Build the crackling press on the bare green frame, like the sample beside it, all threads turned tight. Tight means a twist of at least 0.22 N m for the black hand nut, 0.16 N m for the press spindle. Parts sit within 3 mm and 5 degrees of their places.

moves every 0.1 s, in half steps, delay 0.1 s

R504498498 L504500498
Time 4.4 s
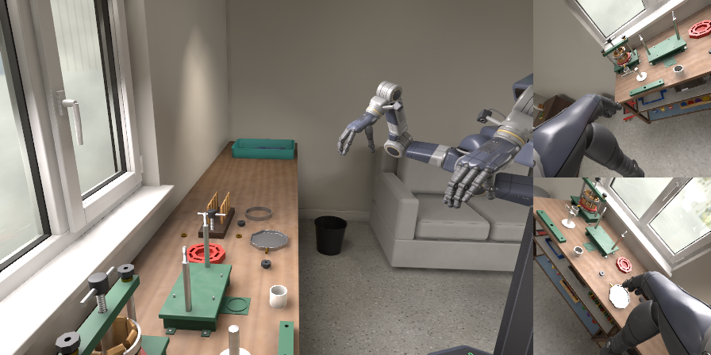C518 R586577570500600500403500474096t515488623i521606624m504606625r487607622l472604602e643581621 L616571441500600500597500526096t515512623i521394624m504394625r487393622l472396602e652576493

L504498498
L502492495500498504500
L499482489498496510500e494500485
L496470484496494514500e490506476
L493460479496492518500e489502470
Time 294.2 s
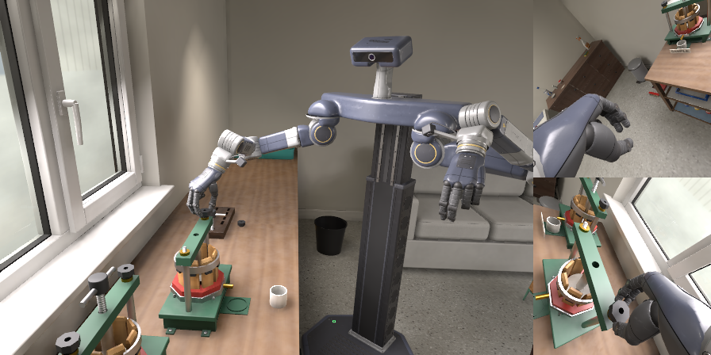C518 R453614518500600500420499440027t510525624i525567625m506567625r490543556l478542551e486585610 L606580439500600500557500582016t515469625i524437625m506437625r490459566l479461560e689566477

R500498500500504500500
R502498499499530498500t513532488i497484495m499486494
R503498501499562498500
R502498499500578500500
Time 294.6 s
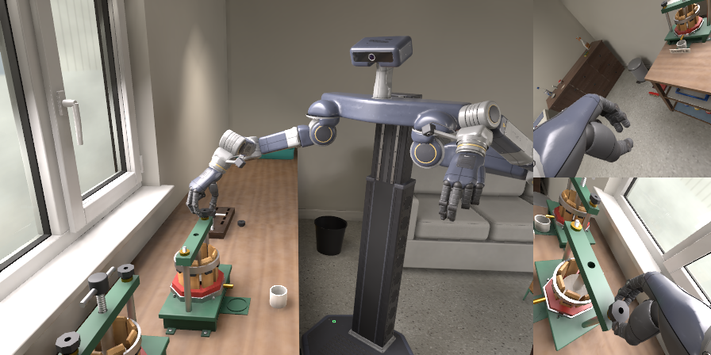C518 R453614518500600499408500460027t511525624i525567625m506567625r490543556l478542551e485584605 L605580439500600500557500582016t515469625i524437625m506437625r490459566l479461560e689566477

R502498499500580500500e496482428
R502498499500556500500
R502498499501524502500t517532488
hold
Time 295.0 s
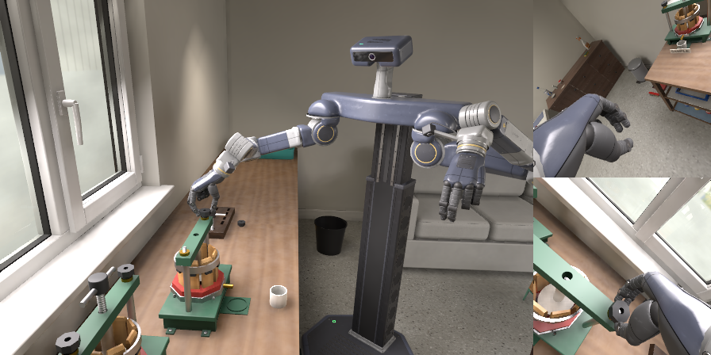C518 R453614518500600499400500498026t507526623i525566625m506567625r490543556l478542551e484582596 L606580439500600500557500582016t515469625i524437625m506437625r490459566l479461560e689565477

Rt521532487i496485494
R503498501502506499500
R502498499502534499500
R502498499499568498500t521532487i496483494
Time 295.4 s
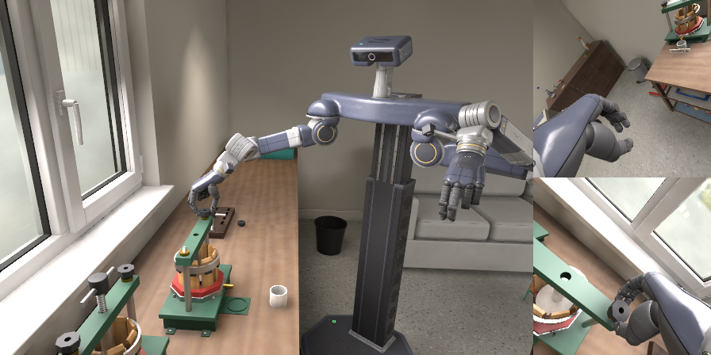C518 R453614518500600500400500508026t508526623i525567625m506567625r490543556l478542551e485582593 L606580440500600500557500582016t515469625i524437625m506437625r490459566l479461560e689565477

R502496499500558500500
R502496499500528500500
R502496499
hold
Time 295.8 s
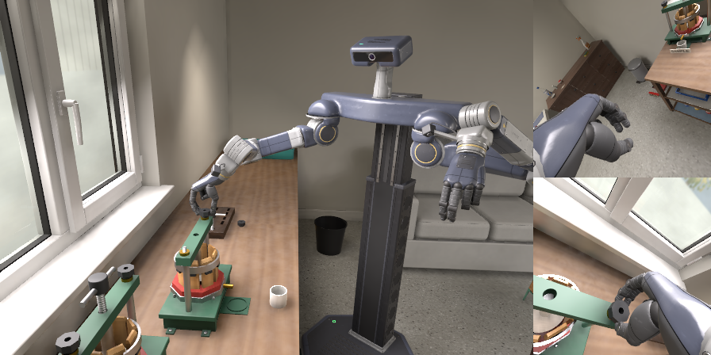C518 R453614518500600500405500532026t506526623i525566625m506567625r490543556l478542551e486582586 L605580439500600500557500582016t515469625i524437625m506437625r490459566l479461560e689565477

R502496499500506500500
R502496499500536500500e505488463
R502498499500570500500e512476433
R503498496500560500500e510472443
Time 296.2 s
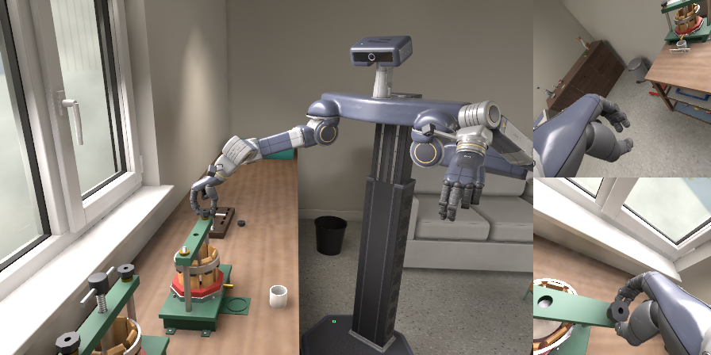C518 R453614519500600500415500553026t505526623i525566625m506567625r490543556l478542551e486580580 L606580440500600500557500582016t515469625i524437625m506437625r490459566l479461560e689566477

R501496497500528500500
R502496499
Ri496482494m499485494
Rt521528491i496484495m499487495
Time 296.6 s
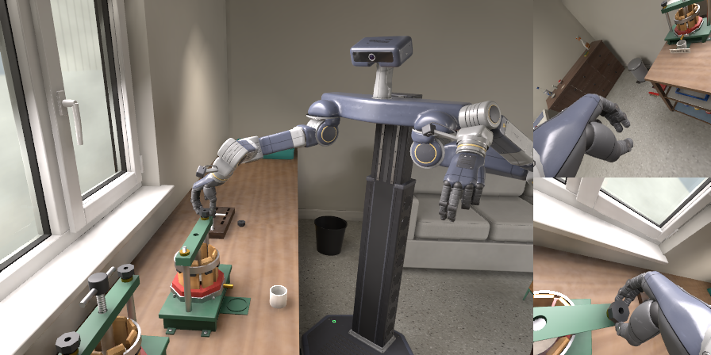C518 R453614518500600500421500562026t505526623i524567625m505567625r490543556l478542551e487578577 L605580439500600500557500582016t515469625i524437625m506437625r490459566l479461560e689566477

Rt510512498i498493498m500494498
Rt500499500i500501500m501500500
Rt501498500i500502500m501502500
Rt502497500i500503500m500503500
Rt502497500i500503500m500503500
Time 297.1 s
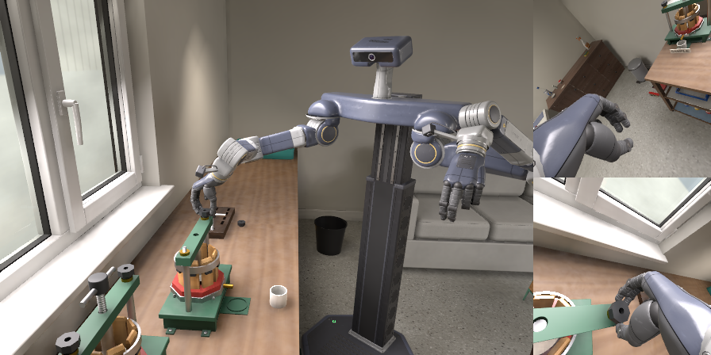C518 R453614518500600500422500563032t505523623i524570625m506571625r490543556l478542551e487578577 L606580439500600500557500582016t515469625i524437625m506437625r490459566l479461560e689566477

R501500502500502500500t505489501i500510500m500510500r500500503l501498502
Rt507489501i499514500m500513500r500499504l501497503
Rt507493501i499508500m500508500r500498507l500498505
Ri500501500m500501500l500499504
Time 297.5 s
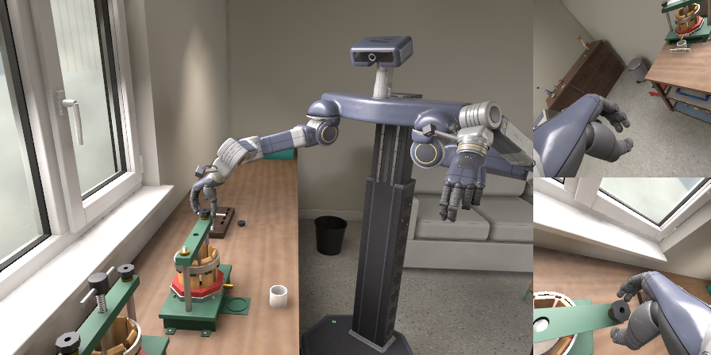C518 R453614518500600500423500563054t512513624i524582625m506583625r490541560l479539554e487578576 L606580439500600500557500582016t515469625i524437625m506437625r490459566l479461560e689566477

Rt503500500i500498500r500500503
Rr500500502l501500502
Rr500500502
Rl501500502
Rr500500502
Rr500499501l500500501
hold
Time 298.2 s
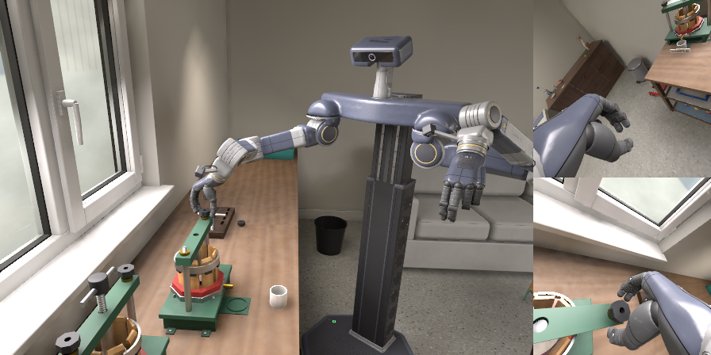C518 R453614518500600500423500564053t515513624i524580625m506581625r490540566l479539559e487578577 L606580439500600500557500582016t515469625i524437625m506437625r490459566l479461560e689566477

R501498502
R500498500
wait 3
R499500507
R500500509500494500500
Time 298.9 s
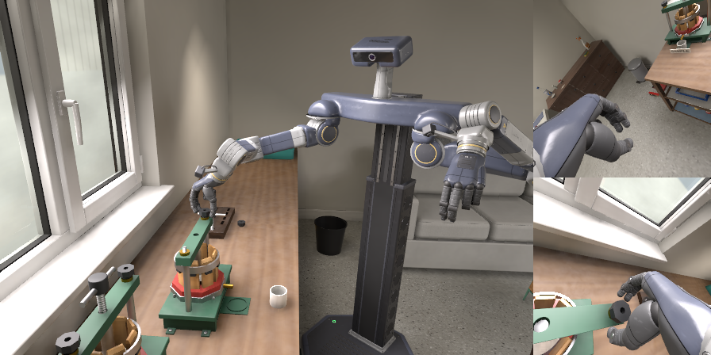C518 R453614518500600500423500564053t515513624i524580625m506581625r490540566l479539559e487578576 L606580439500600500557500582016t515469625i524437625m506437625r490459566l479461560e689566477

R499500507500458500500
R500500504500420500500e482508577
R500500504500406500500
R500498504500402500500e489506591
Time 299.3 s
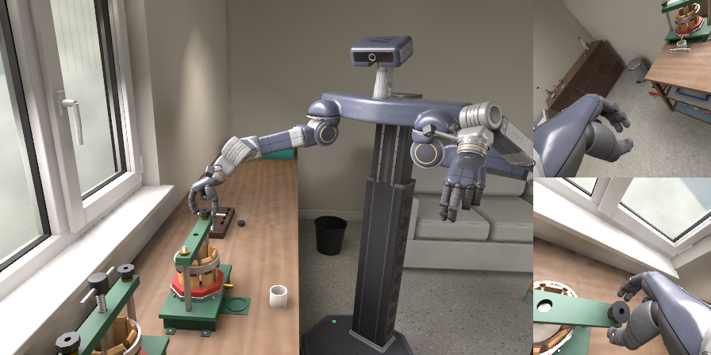C518 R452614518500600500404500527053t515513624i524580625m506581625r490540566l479539559e484579591 L606580439500600500557500582016t515469625i524437625m506437625r490459566l479461560e689566477

R502498504500402500500
R501498502499402498500e504512584
R501500502499402498500
R501498502497402499500
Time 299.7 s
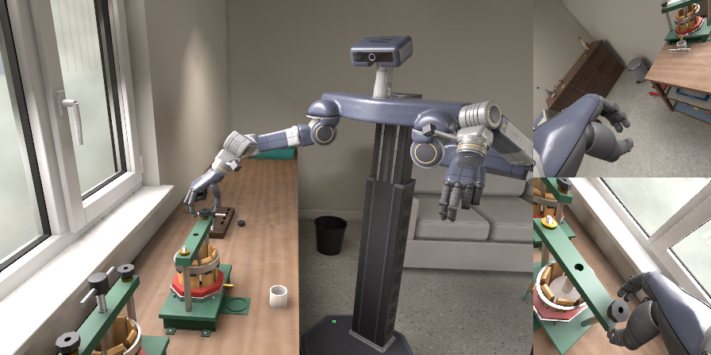C518 R453614519500600501411501454053t515513624i524580625m506581625r490540566l479539559e485582609 L606580439500600500557500582016t515469625i524437625m506437625r490459566l479461560e689565477

R501498502497406499500e507508539
R498498501498410501500e501494520
R498498501498412501500
R499498503499412498500
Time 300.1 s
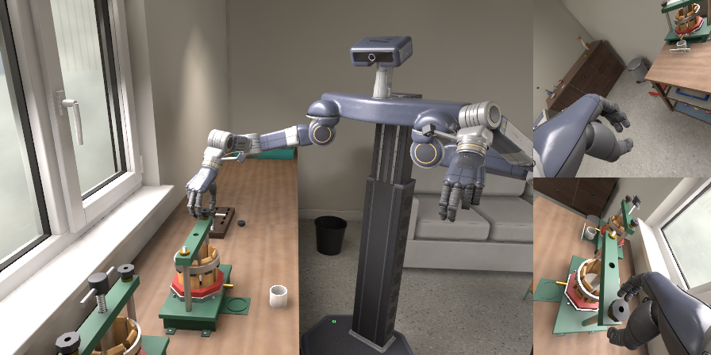C518 R453614519500600501456500410053t515513624i524580625m506581625r490540566l479539559e486582614 L606580439500600500557500582016t515469625i524437625m506437625r490459566l479461560e689566477

R501500502499434498500
R502498499498470501500
hold
R502498504t500501500i500499500m500499500
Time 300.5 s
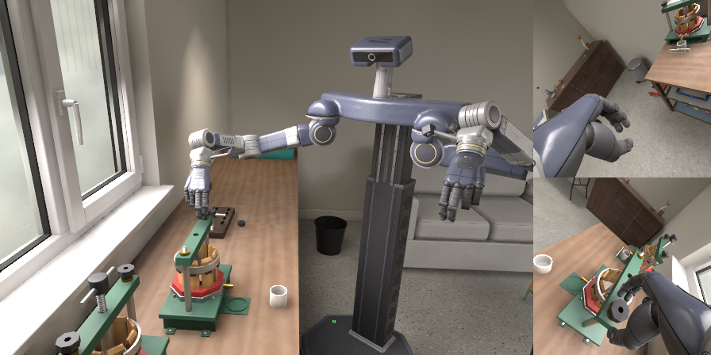C518 R452614518500600500501500400053t515513624i524580625m506581625r490540566l479539559e485583610 L605580439500600500557500582016t515469625i524437625m506437625r490459566l479461560e689566477

R500500504500500500500t500505500i500495500m500495500
hold
Rt500505500i500495500m500495500
Rt500504500i500495500m500495500
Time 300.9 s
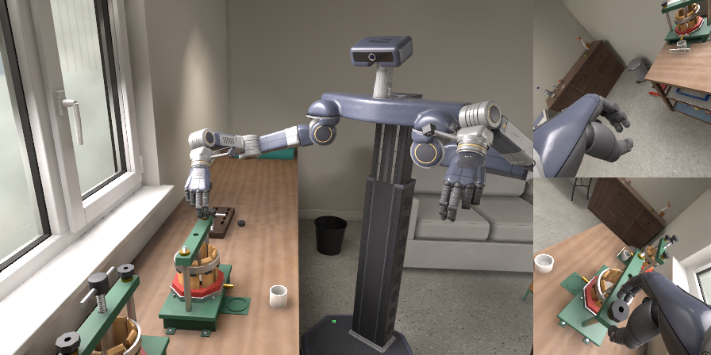C518 R452614519500600500501500400045t515517624i524577625m506577625r490540566l479539559e485583610 L606580439500600500557500582016t515469625i524437625m506437625r490459566l479461560e689566477

Rt500503500i500495500m500495500
Rt500503500i500495500m500495500
Rt500503500i500495500m500495500
Rt500504500i500501500m500495500
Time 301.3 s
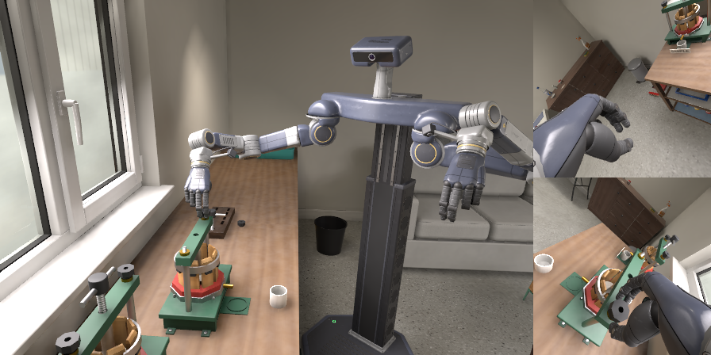C518 R452614518500600500501500400036t515521624i524571625m506571625r490540566l479539559e485583610 L606580439500600500557500582016t515469625i524437625m506437625r490459566l479461560e689566477

R502498504i500501500m500501500
Rt500499500i500498499m500499499
Rt501512497i499491498m500492497r500500499l500501499
Rt502524493i498485497m500486495r500500497l500501498
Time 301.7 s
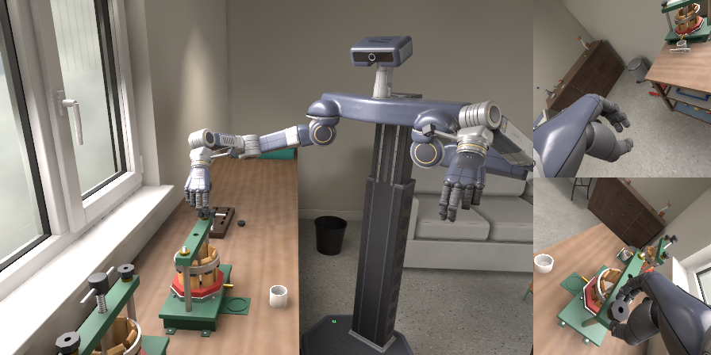C518 R452614518500600500501500400032t515524624i524571625m506570625r490540566l479539559e485583610 L606580439500600500557500582016t515469625i524437625m506437625r490459566l479461560e689566477

Rt503531489i498482495m500483493l501500497
Rm500484494r500500497l501501497
R502498504500524500500i498483495r500500497e500494513
R502498504500562500500r500500497l500500498
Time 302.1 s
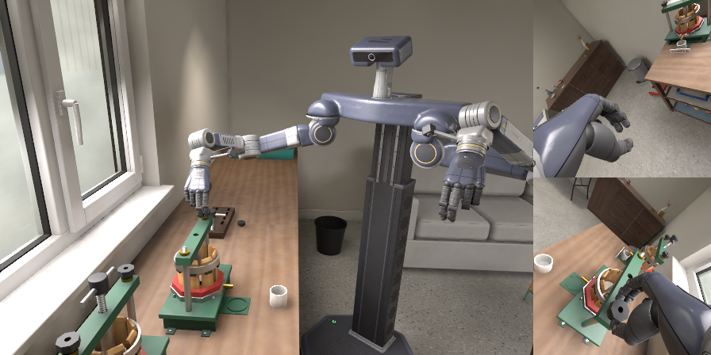C518 R452614518500600500493500400028t514526624i525569625m507568625r490540562l479540555e485583611 L605580439500600500557500582016t515469625i524437625m506437625r490459566l479461560e689566477

R502498504500584500500t504526491i497485496m499486495r500500497l500500498e507514517
R502498504500590500500t507521494i497487497m499488496r500500497l500500498
R501498502500574500500t511525492i497485496m499486495l500501498
R501496502500538500500t515528491i497484495m499484494r500501498l500501498
